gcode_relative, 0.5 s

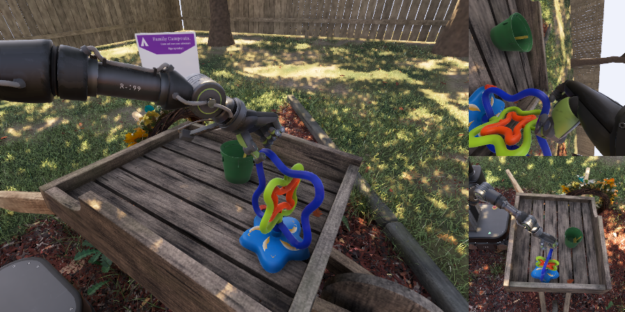R 594 -498 631, 5 -58 -81, 99 14 -4, 19, tips 18 27 98, 20 74 98, 6 50 71, -12 46 64, -26 44 58. Camera 171 -689 939, 69 46 -56, 54 -84 -3

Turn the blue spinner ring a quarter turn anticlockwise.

G91 G1 X-28.8 Y-6.0 Z2.8 A-1.9 B-0.2 C20.9 S19.6
